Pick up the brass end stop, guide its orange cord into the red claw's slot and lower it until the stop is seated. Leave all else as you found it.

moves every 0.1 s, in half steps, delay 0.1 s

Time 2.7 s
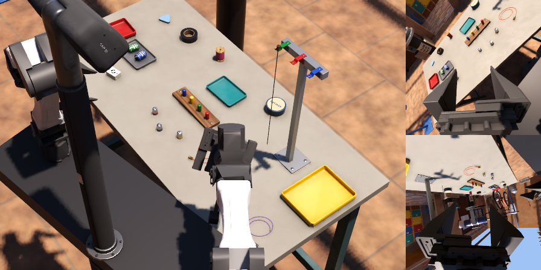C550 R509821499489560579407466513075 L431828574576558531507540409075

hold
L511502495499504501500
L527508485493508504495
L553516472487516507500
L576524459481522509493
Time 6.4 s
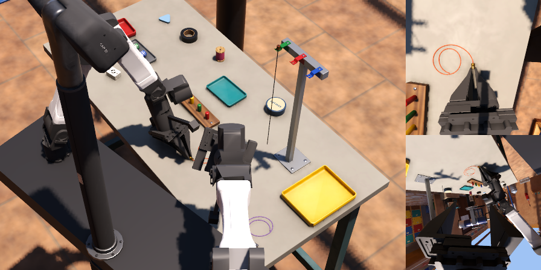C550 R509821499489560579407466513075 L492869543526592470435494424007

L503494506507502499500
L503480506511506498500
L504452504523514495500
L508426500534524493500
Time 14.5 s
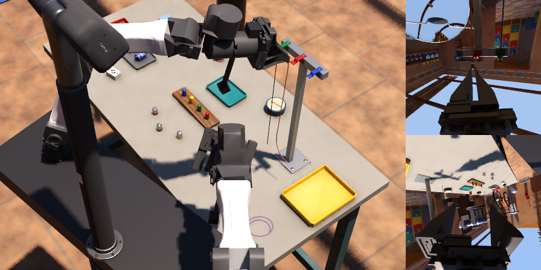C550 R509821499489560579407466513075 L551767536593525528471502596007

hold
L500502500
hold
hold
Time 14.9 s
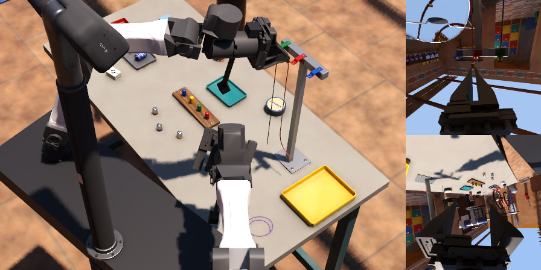C550 R509821499489560579407466513075 L551767536593525528471502596007

hold
hold
hold
hold
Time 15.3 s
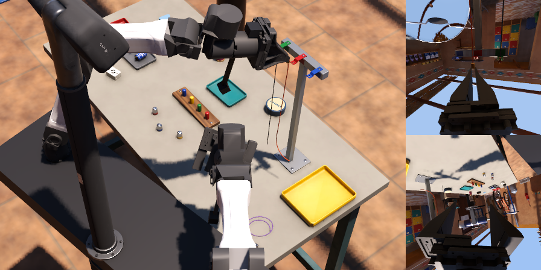C550 R509821499489560579407466513075 L551767536593525528471502596007

hold
hold
hold
hold
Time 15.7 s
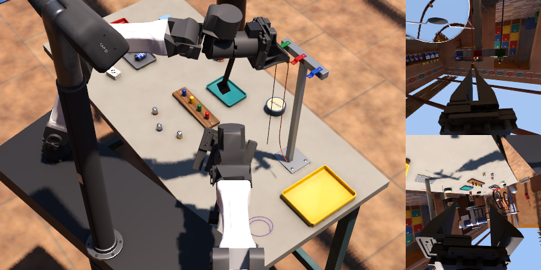C550 R509821499489560579407466513075 L551767536593525528471502596007

hold
hold
hold
hold
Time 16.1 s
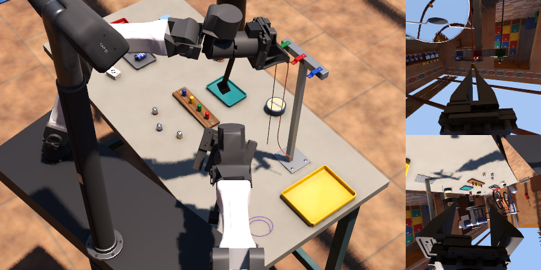C550 R509821499489560579407466513075 L551767536593525528471502596007

hold
hold
hold
hold
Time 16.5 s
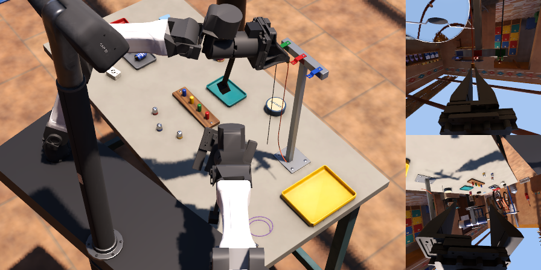C550 R509821499489560579407466513075 L551767536593525528471502596007

hold
hold
hold
hold
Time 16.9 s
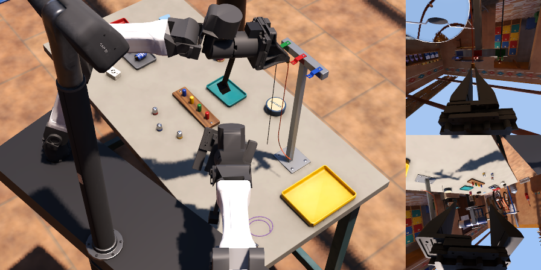C550 R509821499489560579407466513075 L551767536593525528471502596007

hold
hold
hold
hold
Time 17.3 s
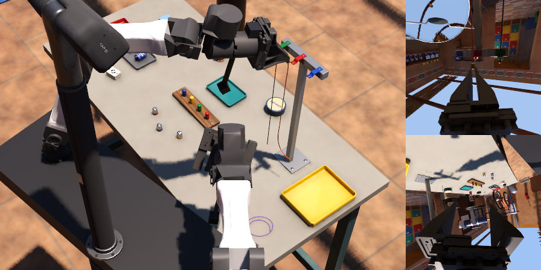C550 R509821499489560579407466513075 L551767536593525528471502596007

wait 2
L504502502
L507504504
L510504507
L511502509
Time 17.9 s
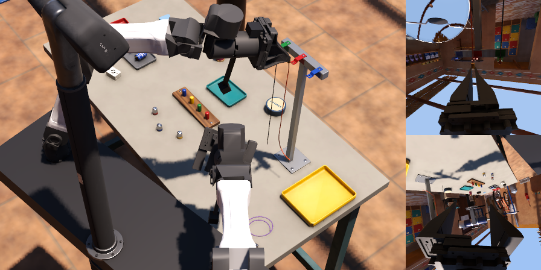C550 R509821499489560579407466513075 L552768537593525528471502596007

L512502507
L511502506
L507506504
L506510503
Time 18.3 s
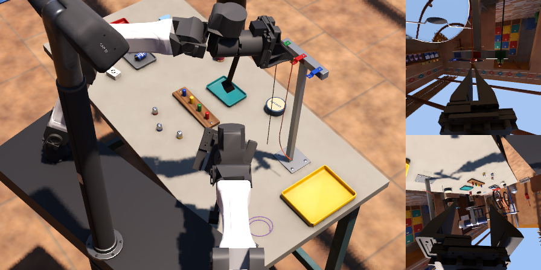C550 R509821499489560579407466513075 L554768538593525527471502596007

L504514502
L501514501
hold
hold
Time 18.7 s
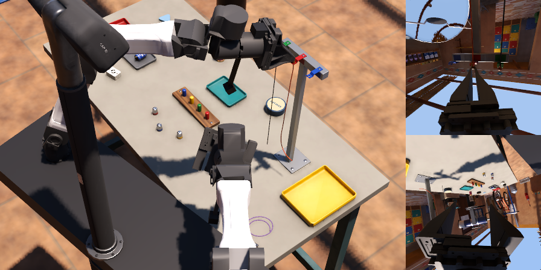C550 R509821499489560579407466513075 L554770539593524528471503596007

hold
hold
hold
hold
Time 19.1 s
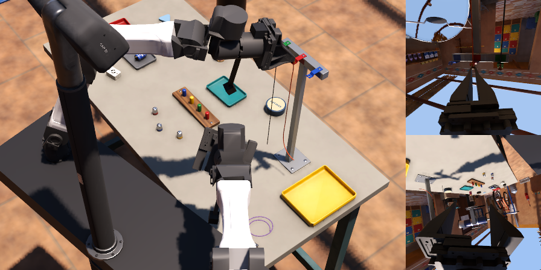C550 R509821499489560579407466513075 L554770539593524528471503596007

hold
hold
hold
hold
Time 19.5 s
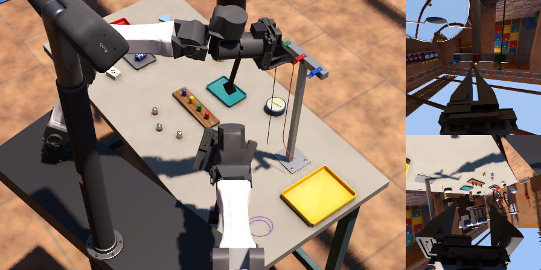C550 R509821499489560579407466513075 L554770539593524528471503596007

hold
hold
hold
hold
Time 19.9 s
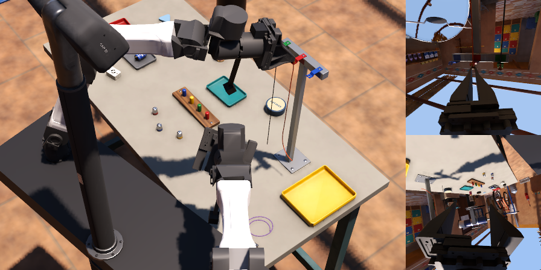C550 R509821499489560579407466513075 L554770539593524528471503596007

hold
hold
hold
hold
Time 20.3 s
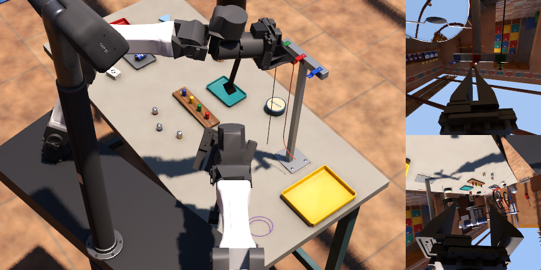C550 R509821499489560579407466513075 L554770539593524528471503596007

hold
hold
hold
hold
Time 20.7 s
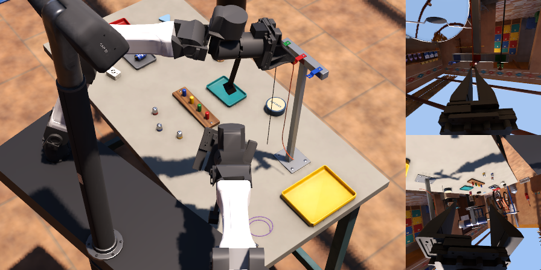C550 R509821499489560579407466513075 L554770539593524528471503596007

hold
hold
hold
hold
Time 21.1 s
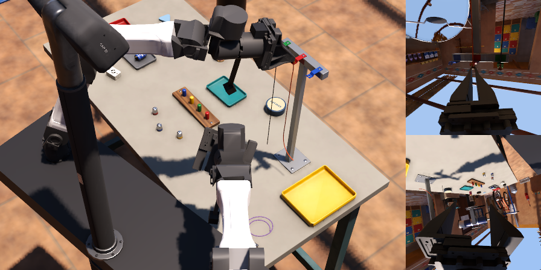C550 R509821499489560579407466513075 L554770539593524528471503596007

hold
hold
L497506500500500503516
hold
hold
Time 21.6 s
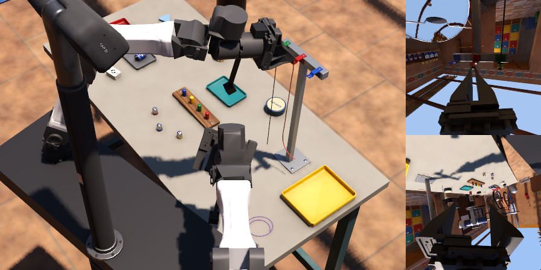C550 R509821499489560579407466513075 L554770539593524528471503596007

hold
L497504500501500501503
L490498498
L480486497500500500519
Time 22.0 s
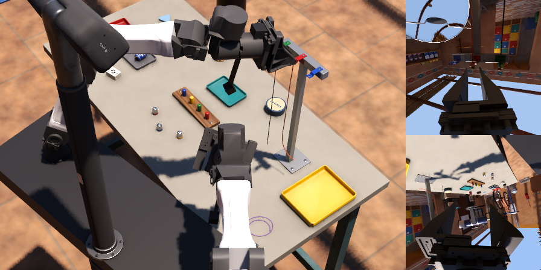C550 R509821499489560579407466513075 L554770538593525528471502596026

L458476490500500500500
L433472481500500500523
L417474476
L415480473499500501508
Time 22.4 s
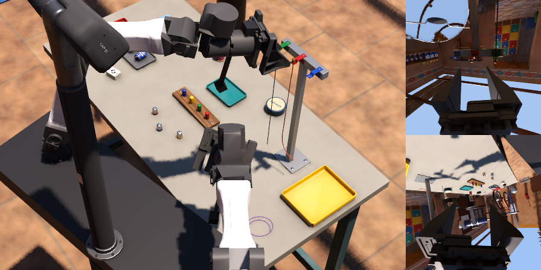C550 R509821499489560579407466513075 L545766536593524527471502596068

L430488478
L448496483
L469500490
hold
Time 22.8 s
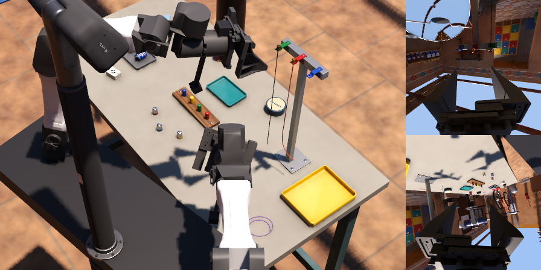C550 R509821499489560579407466513075 L533763532593525527472503596075

hold
hold
hold
hold
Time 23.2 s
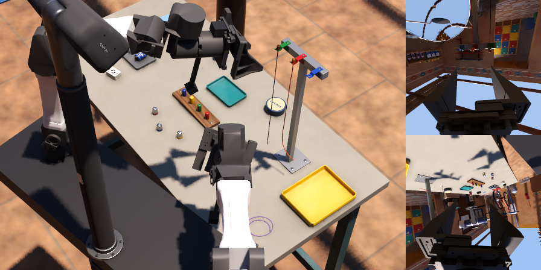C550 R509821499489560579407466513075 L533763532593525527472502596075

hold
hold
hold
hold
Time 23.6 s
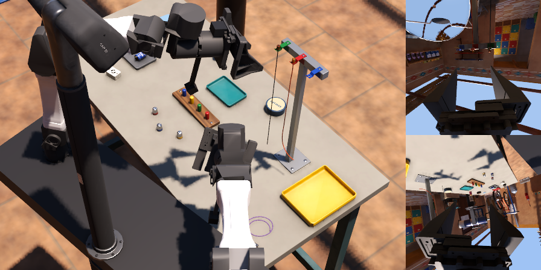C550 R509821499489560579407466513075 L533763532593525527472502596075

hold
hold
hold
hold
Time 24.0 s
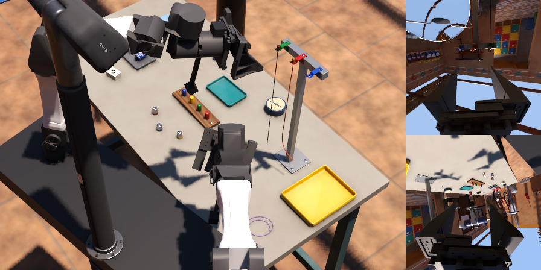C550 R509821499489560579407466513075 L533763532593525527472502596075

done
